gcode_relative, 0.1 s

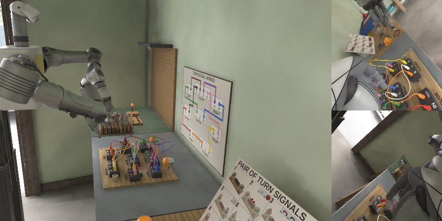R 366 -238 251, 27 14 -95, -24 97 8, 42, tips 12 11 134, 16 91 135, 7 47 80, -11 44 71. L 439 42 251, 25 -1 -97, -13 99 -5, 42, tips 12 -11 134, 16 -91 135, 7 -47 80, -11 -43 71. Base. Camera 347 -1417 680, 28 92 -27, 96 -28 3

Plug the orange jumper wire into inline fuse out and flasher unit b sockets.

M2
